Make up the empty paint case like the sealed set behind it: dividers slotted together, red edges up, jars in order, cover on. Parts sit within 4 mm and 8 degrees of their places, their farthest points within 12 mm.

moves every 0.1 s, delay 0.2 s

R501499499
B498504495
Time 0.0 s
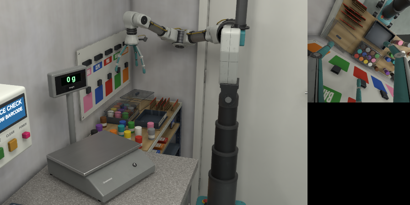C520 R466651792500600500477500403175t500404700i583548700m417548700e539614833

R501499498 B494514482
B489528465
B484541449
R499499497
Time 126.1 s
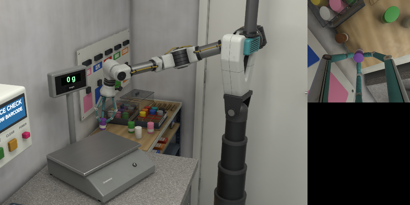C520 R432699716480598506523511403030t500477699i519512699m483510699e534622742

R558479532499495499500i484488494
R557480532499495499500
R557480532500495499500
R556481532500495499500
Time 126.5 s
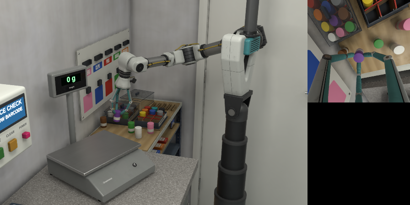C520 R450692727479598505529511405030t500478698i519512699m483510699e548624766

R556481532500495499500
R557481531500495499500m514490495
R555482531500495499500
R551493528500495499500e549492532
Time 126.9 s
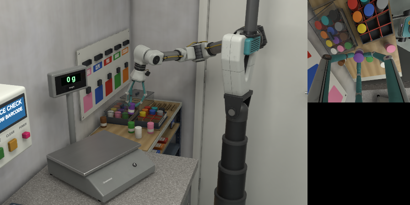C520 R469685739479598503534511407030t500478698i519511699m484510699e564624783

R543506524500495499500
R531522517500495499500
R519530510500495499500
R510530504500496499500
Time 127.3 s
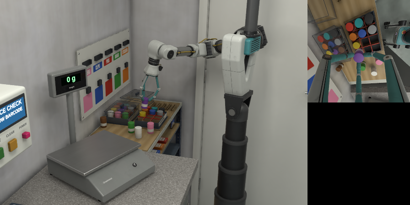C520 R487682749479598502540510409030t500478698i519511699m483510699e580621794

R503521501500497500500
R501512499501498500500i484487494
hold
hold
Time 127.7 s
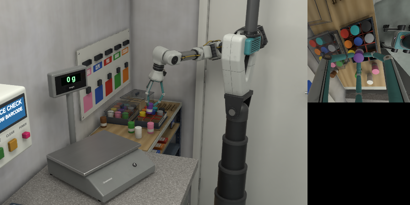C520 R492692752479598501544510411030t500478698i519511699m483510699e587625795

hold
hold
R499501498500500497500
R499505497499500494500
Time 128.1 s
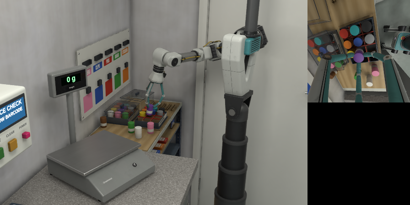C520 R492693752479598501545510411030t500477698i519511699m484510699e587625795

R498512497499500491500
R498518498499500491500
R499523498500500493500i484487494m513490495
R500524498
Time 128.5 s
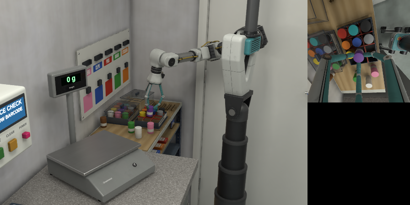C520 R492696751486599500546506411030t500477698i519511699m484510699e584625794

R500520498
R500514499
R500507499
hold
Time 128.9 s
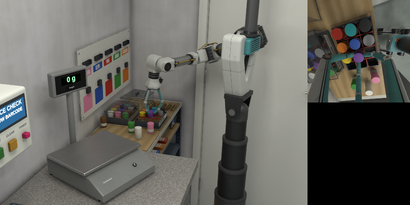C520 R492704751491600500546504411030t500477698i519511699m483509699e581628791

hold
hold
R501499499t500510498i488490496m509493497
R501500499t500503499i496497499m503498499
Rt500499500i501500500m499500500
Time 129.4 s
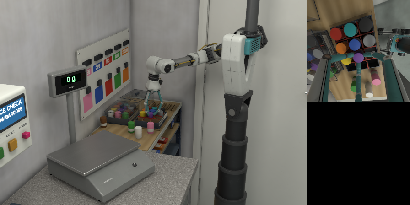C520 R492705751491600500546504411030t500477698i519511699m483509699e581629791

R500499498t500499500i501501500m499501500
R500495498t500499500i502501500m499501500
R499489498t500498500i502501500m498501500
R497479498500500501500t500494500i505503500m494503500
R491472497501501502500t500491500i508504500m490506500
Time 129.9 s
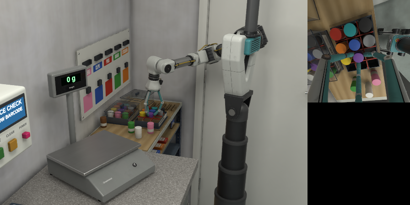C520 R492705751491600500546504411034t500475699i521512699m481510699e581629791

R477473494501503503500i507504500
R461480490502504504500
R446489487502505505500m498502500
R438497485502505506500
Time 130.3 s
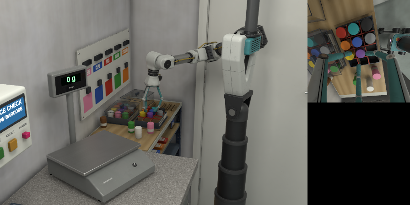C520 R489698751489599501545506411053t500466699i528516699m472516699e579626791

R435500485502505506500
R435502485502505507500
R435502485502505507500
R435503485502505507500
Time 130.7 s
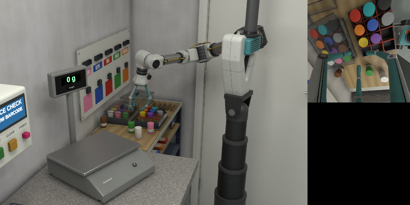C520 R469696747483599503539509409056t500465699i530517699m471517699e565626783

R435503485502505507500
R437503485502505507500
R444505486502505507500
R454507489502505507500
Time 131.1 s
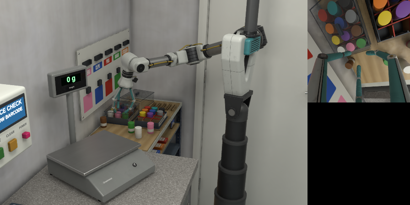C520 R447697743477597506533514407056t500465699i530517699m471517699e550625769

R470510492501505507500
R483510495501504506500
R493507497
hold
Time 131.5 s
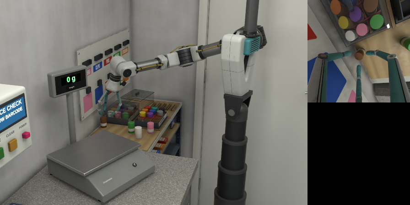C520 R429699739471595509527517405056t500465699i530517699m471517699e540624754

hold
R501499498500500501500
hold
R501499499
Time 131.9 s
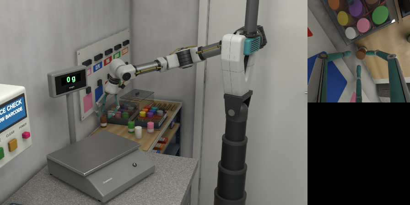C520 R427701739468594510524518405056t500465699i530517699m471517699e540626753

hold
hold
R500506499t500501500i498499500m502499500
R500513498t500504500i496498500m504498500
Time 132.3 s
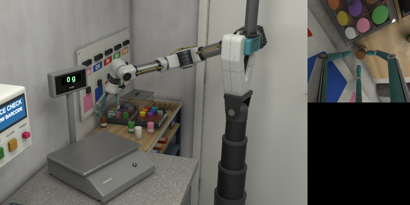C520 R427701739467594510524518405056t500465699i530517699m471517699e540626753

R500517498
R500515498t500504500i496498500m503498500
R500509498t500504500i496498500m503498500
Ri496498500m503498500
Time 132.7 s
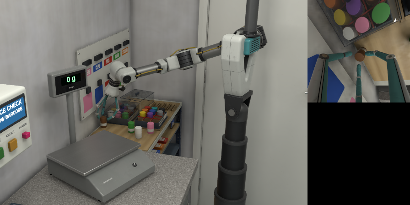C520 R427706739467594510524518405048t500469699i526515699m474515699e540627752

R500500499t500503500i496498500m503498500
Rt500503500i496498500m503498500
R501495499t500503500i496497500m503498500
R501488499t500503500i496497500m503498500
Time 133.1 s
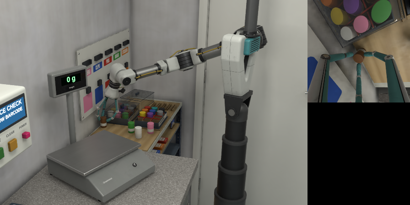C520 R427708739467594510524518405039t500473699i521513699m478513699e540628751

R501477499t500503501i496497500m503498501e499488508
R503466499500499500500t500500501i499499500m501499500
R510455500500498500500t500505499i493496498m507495498
R519448501500497500500t500510496i487493495m514492494
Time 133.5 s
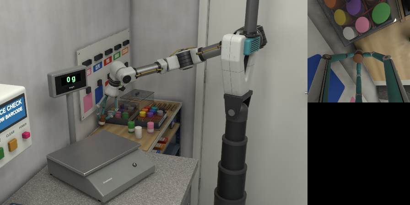C520 R427703739467594510524518405033t500476700i518510700m480512700e540627752

R534452504500497500500t500513495i483491493m517490493
R547461505500496499500i484491494m516490494
R558475506500496499500
R563483507500496499500
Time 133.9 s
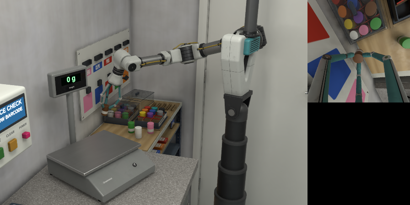C520 R434688740466594509527519405030t500477698i517510699m481511699e544622762

R566489507500497499500
R566490508500496499500e547502541
R566490507500496499500e548500538
R566490507500496499500e549498535
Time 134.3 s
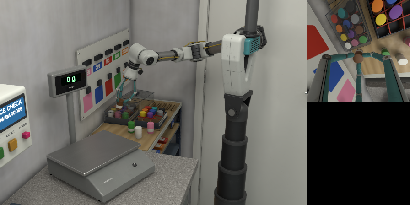C520 R452682742466594508530519407030t500477698i517510699m481511699e558623778

R566490507500497499500
R566491507500497499500
R565493507500497499500
R562498506500496499500
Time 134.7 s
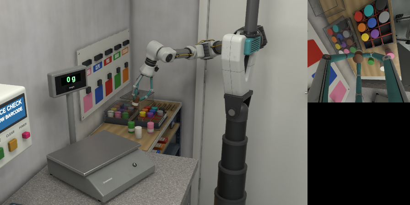C520 R477679745466594507535519408030t500477698i517509699m481511699e574623790

R553511506500496499500
R542525504500496499500
R528537502500496499500
R516538500
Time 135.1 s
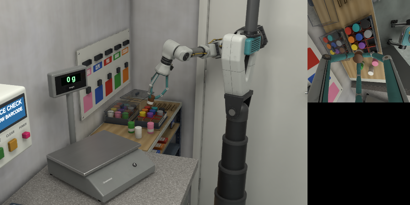C520 R497680748466594505539519410030t500477698i517509699m481511699e592623798

R507531499500497500500
R503521499
R501511499500498500500
R500504499
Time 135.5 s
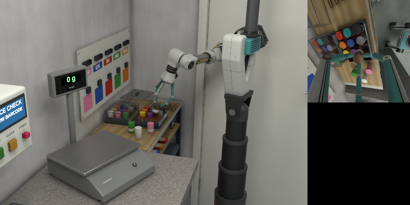C520 R503692749466594504542519411030t500477698i517509699m481511699e601628798

Rt500510498m516489495
hold
hold
R499506500499500493500
R498510500497500487500
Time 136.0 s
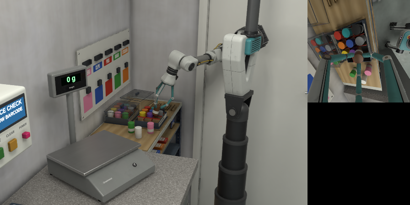C520 R503693749466594503543519412030t500478698i516510699m481511699e602628798

R496515500496500481500
R495520500496500480500
R495524500497500484500m515488494
R497525499498500489500m514486495
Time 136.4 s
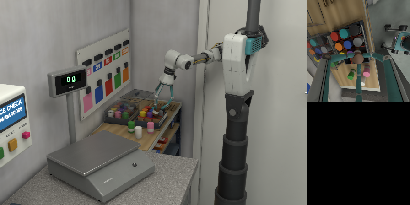C520 R504695748476597501545512412030t500478698i517510699m482512699e597627798

R498523499
R498520499i479488492m511483495
R498512499
Rt500510498i483488494m514487495
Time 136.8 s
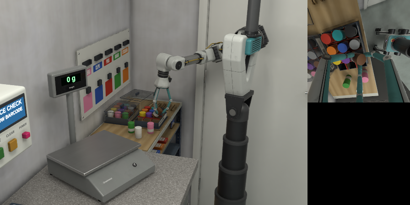C520 R504701748489599498546503411033t500477698i520512700m483515698e590628795

hold
hold
hold
hold
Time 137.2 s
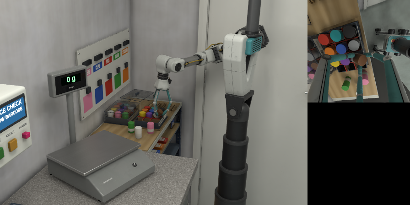C520 R504704749490599498546503411033t500479697i519513700m483516698e590629795

R500502498
R501497497
R502488497
R502479498
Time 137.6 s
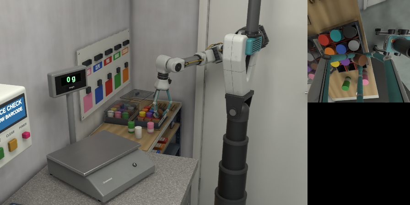C520 R504704749490599498546503411033t500479697i519513700m483517698e590629795

R502476498t500512497i484491494m515489495
R502478498t500514496i486493495m516491495
R502486498
hold
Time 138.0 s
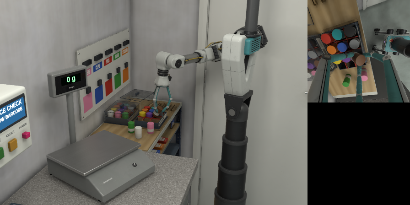C520 R504698748491600498546502411032t500476699i517511699m482513699e590627796

hold
R500498499
hold
Ri486491495
R500497498
R500492498
